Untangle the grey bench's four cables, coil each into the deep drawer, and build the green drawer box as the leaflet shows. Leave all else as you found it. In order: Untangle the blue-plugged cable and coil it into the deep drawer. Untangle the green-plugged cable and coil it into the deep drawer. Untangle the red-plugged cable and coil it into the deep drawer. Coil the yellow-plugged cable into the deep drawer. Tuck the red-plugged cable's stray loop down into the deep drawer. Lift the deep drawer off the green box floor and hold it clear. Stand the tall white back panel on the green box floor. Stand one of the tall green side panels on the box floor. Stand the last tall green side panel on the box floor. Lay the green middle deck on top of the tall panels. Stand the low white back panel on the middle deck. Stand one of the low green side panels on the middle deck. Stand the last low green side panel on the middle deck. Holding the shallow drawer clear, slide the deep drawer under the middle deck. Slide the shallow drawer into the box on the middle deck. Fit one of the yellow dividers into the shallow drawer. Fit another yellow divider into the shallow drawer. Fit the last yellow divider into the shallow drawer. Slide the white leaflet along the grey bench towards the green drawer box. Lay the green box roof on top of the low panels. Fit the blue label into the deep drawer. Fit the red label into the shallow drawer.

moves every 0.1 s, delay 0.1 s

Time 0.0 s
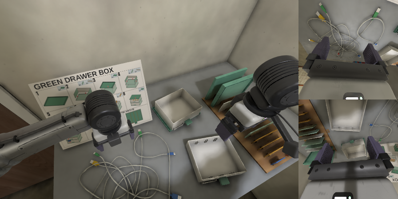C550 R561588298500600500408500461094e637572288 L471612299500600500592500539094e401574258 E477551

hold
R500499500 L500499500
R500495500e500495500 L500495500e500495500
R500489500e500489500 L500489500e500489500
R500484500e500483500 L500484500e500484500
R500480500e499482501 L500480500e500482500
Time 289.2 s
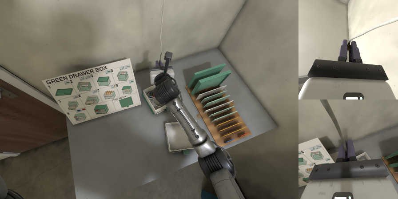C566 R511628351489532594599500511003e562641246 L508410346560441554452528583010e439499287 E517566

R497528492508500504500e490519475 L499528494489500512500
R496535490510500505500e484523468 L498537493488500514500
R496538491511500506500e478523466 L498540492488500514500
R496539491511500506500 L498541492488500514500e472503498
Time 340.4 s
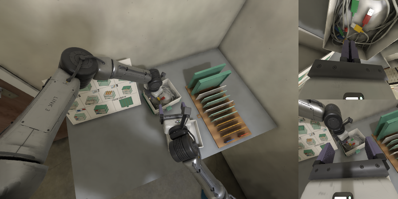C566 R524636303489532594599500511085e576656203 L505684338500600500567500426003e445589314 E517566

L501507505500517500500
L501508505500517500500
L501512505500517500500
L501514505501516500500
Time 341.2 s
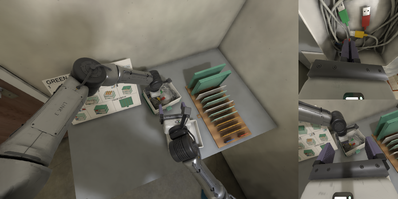C566 R524636303489532594599500511085e576656203 L507693342500600500527500404003e449597312 E517566

hold
hold
hold
hold
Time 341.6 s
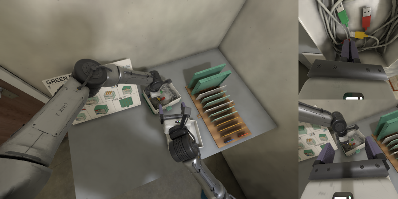C566 R524636303489532594599500511085e576656203 L506693342500600500526500404003e450597311 E517566

L500500501500500500512
hold
L500501500
hold
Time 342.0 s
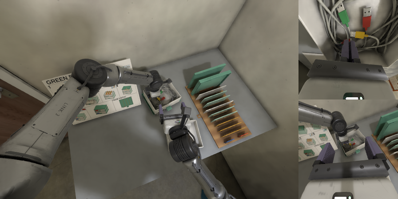C566 R524636303489532594599500511085e576656203 L506693342500600500526500404003e450597311 E517566

hold
hold
L500496500
L500486500
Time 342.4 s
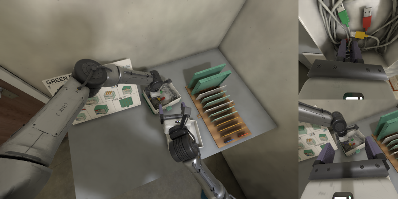C566 R524636303489532594599500511085e576656203 L506694342500600500526500404015e450597311 E517566

L500477500
L501472501
L501471500
L502471500500498500500e495478506
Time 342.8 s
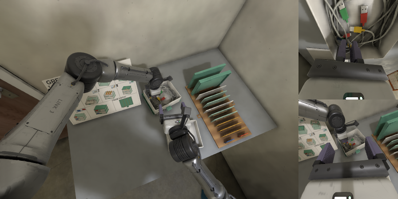C566 R524636303489532594599500511085e576656203 L506685342500600500526500404015e446591314 E517566

L504468500500495500500e496474505
L507462501500492500500
L509458501500490500500
L509457501500489500500
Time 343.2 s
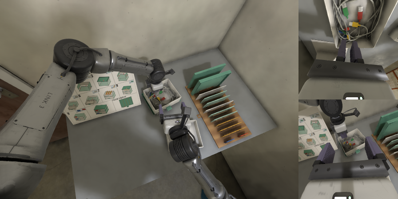C566 R524636303489532594599500511085e576656203 L508670342500600500533500406015e444580316 E517566

L508462500499489500500e501475502
L507471500499492500500
L505482500500495500500
L502493500
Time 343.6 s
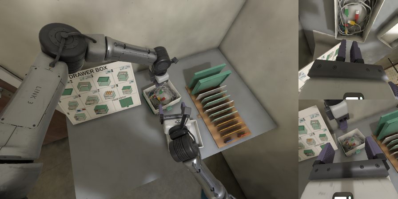C566 R524636303489532594599500511085e576656203 L512654342500600500547500412015e444570317 E517566

hold
hold
L500500500
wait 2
R500498500 L500499500
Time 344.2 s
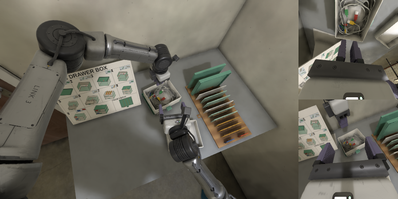C566 R524636303489532594599500511085e576656203 L512652342500600500549500413015e444569317 E517566

R500494500e500494499 L500494500e500495500
R500491500e500490498 L500490500e500490500
R500492500e500491498 L500492501e501491500
hold
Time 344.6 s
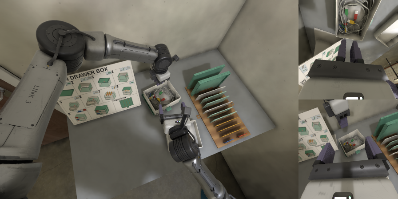C566 R522632302490532594599500511085e574653202 L511648342500600500548500412015e442566317 E517566

R500500500 L500500499
hold
hold
hold
B502501499
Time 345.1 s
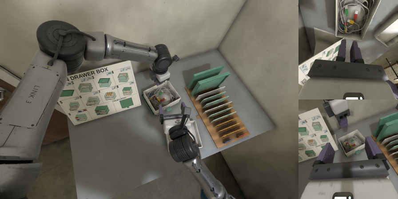C566 R525634304490532594599500511085e577655203 L513651343500600500548500412015e445568318 E517566

B510508494
B522517486
B534526480
B540532476
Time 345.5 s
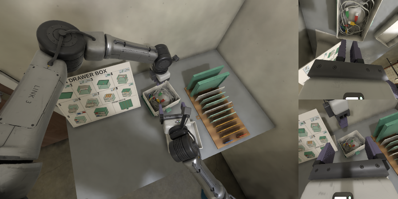C566 R526637304491532594600500510085e577657204 L516654344500600500547500412015e447570321 E517566

B539533476
B533529479
B524521484
B512511492
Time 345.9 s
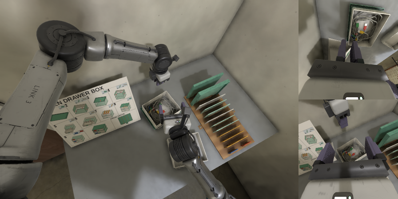C566 R527636301490532594599500510085e578656200 L516652341500600500548500412015e447569316 E517566

hold
hold
hold
hold
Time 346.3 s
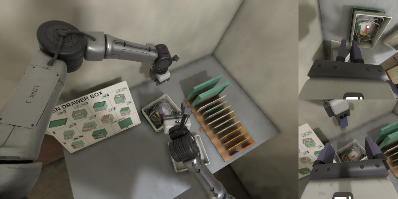C566 R521634303490532594599500511085e573655203 L509651342500600500548500413015e441568317 E517566

hold
hold
hold
R506502502497501502460
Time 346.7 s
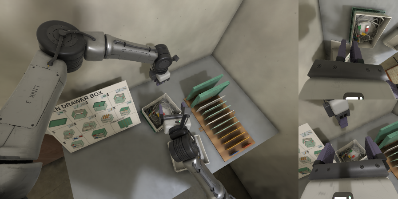C566 R521634303490532594599500511085e573655203 L509651343500600500548500413015e441568318 E517566

R513504504494502505460
R519505506492503508460
R523506506489505510460
R526507507488506510460
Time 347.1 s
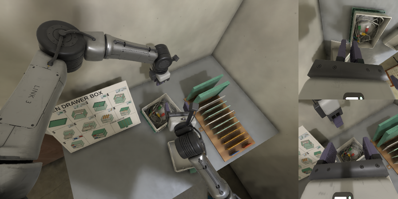C566 R527636305490540591599510507069e575654204 L509651343500600500548500413015e441568318 E517566

R526507508488505510466
R526508508488506510500e507496507
R526508507488507510500e505497507 L501501499
R523507506489506509500e505496507 L504504491
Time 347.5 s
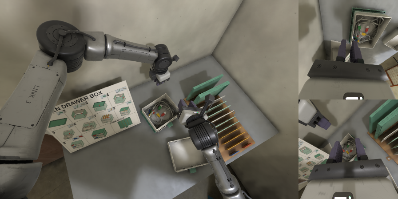C566 R538640308490555583596526494033e580652207 L509651343500600500548500413015e441568318 E517566

R522505506490505507500e505495507 L510508483500499500500
R519505505491505506500 L514513475500498500500
R518505505491506506500 L516515471500497500500
R521506506490507507500 L515513472
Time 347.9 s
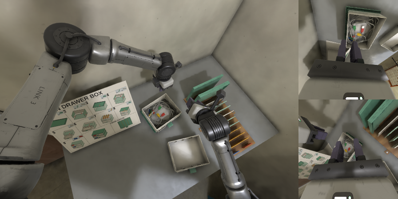C566 R547642311490565575592535482030e582650210 L514655335500600500550500414015e444569317 E517566

R524506507489508508500 L514512476500498500500
R526506507488508508500 L515514474500498500500
R526507507488509507500 L517516468500497500500e519508496
R525507506489509506500 L519517464500497500500e524506494
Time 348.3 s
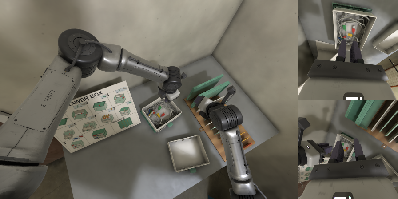C566 R558645314490576564584541465030e584648214 L521661323500600500553500415015e450572316 E517566

R523506506489509506500e500495512 L519517465500498500500
R521505506490508505500e500497512 L517515471499498500500
R518505505491507504500 L512515477499498500500
R518504505492508504500 L509519484
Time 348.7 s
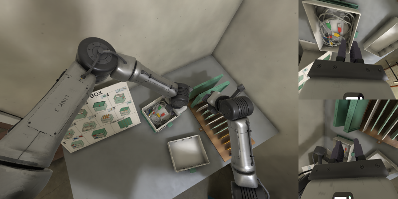C566 R568648316490585552575541448030e585646219 L528668309500600500556500417015e460576313 E517566

R521505505491509504500 L507526489500499500500
R524506505489510505500 L503525494
R526506507488510505500 L501519498
R527506508488511504500 L500510501
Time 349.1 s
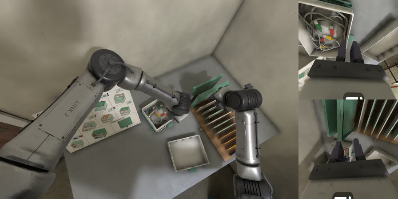C566 R578650318491591540564537432030e586642225 L531678304500600500557500418015e464584311 E517566

R526506507488511503500 L500503500
R525506506488511503500
R523505505489511503500e500489517
R518504504492508502500
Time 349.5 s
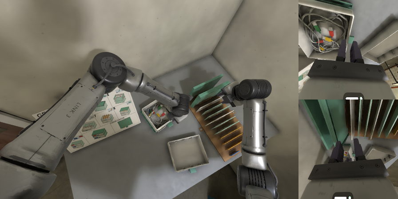C566 R589653321491596525550526417030e589637232 L531680304500600500557500418015e465586310 E517566

R511503503495505501500
R506501501497503500500
hold
R500500500
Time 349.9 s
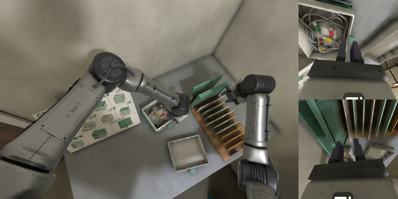C566 R593654322491598518543521412030e589634237 L531680304500600500557500418015e465586310 E517566

hold
L500501500
L500506501
L500512502e504506497
L501516501
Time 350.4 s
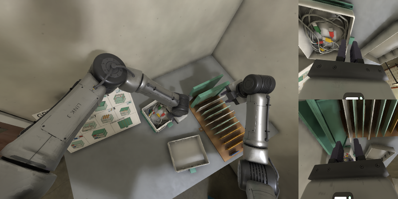C566 R593654322491598518543521412030e589634237 L531682305500600500557500418015e465587310 E517566

L501517500
L500517499
L500514500
L500508500
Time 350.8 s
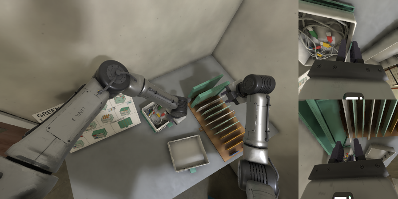C566 R593654322491598518543521412030e589634237 L531689305500600500557500418015e467592308 E517566

hold
hold
L500500500500500499485
hold
hold
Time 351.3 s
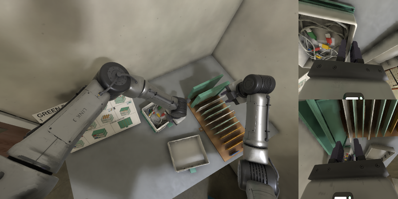C566 R593654322491598518543521412030e589634237 L531690305501600500557500418015e467594307 E517566

hold
hold
hold
hold
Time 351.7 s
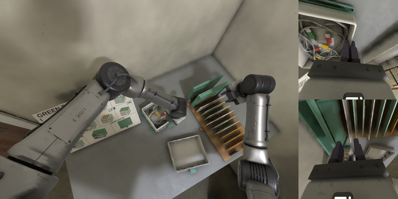C566 R593654322491598518543521412030e589634237 L531690305501600500557499418003e466594307 E517566

hold
R499509502 L499489500
R499520504 L498479499
R497528505 L493478494e495479508
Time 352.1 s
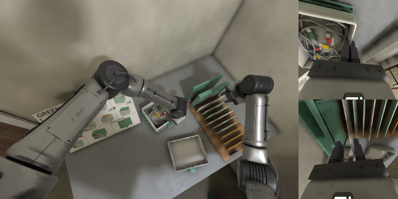C566 R593657323491598518543521412030e588634237 L531687305501600500557499418002e466592308 E517566

R496532506 L487483485
R496534506 L479491475e485493507
R497533507 L473497470e478504506
R498527505 L471500468500500501500
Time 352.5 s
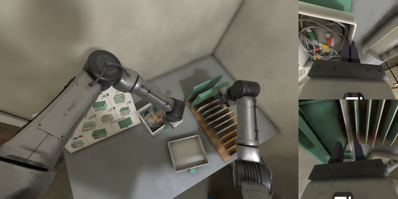C566 R592670326491598518543520412030e585636237 L524681297501600500557499418002e461586311 E517566

R498520504 L471500468
R499510502 L472500467
L472501468
R500500500 L472500468e481514500
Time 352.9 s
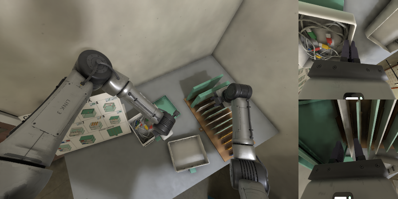C566 R591678327491598518543521412030e583637238 L511682283501600500557500418002e453587313 E517566

L472500468e479518499
L475500472
L478500476
L478500474
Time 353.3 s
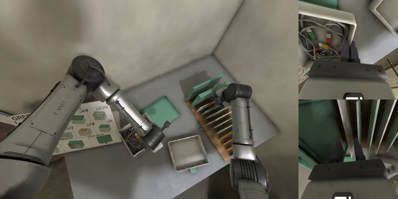C566 R591678327491598518543521412030e583637238 L500682270501600500557499418002e445593313 E517566

L474501470e485519495
L472501469e479525493
L473500470
L476500476
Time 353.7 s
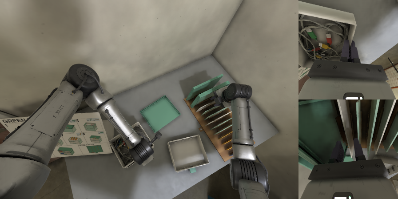C566 R591678327491598518543521412030e583637238 L489682257501600500557499418002e438601311 E517566

L483500483e488515493
L492500491e491511495
hold
L500499501501500501500
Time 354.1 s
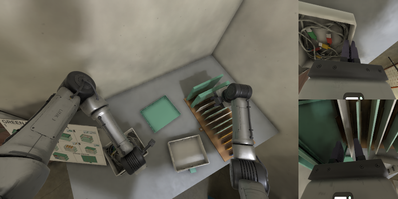C566 R591678327491598518543521412030e583637238 L483682250501600500557499418002e433607309 E517566

hold
hold
R500507501500500500495
R499513503
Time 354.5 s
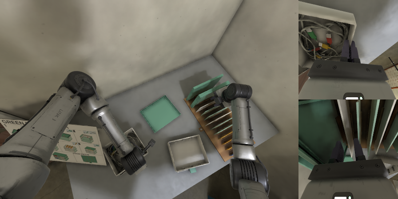C566 R591678327491598519543521412030e583637238 L483682251500600500557500418002e433607309 E517566

R498517504
R498518504
R498516503501500500495
R499512502
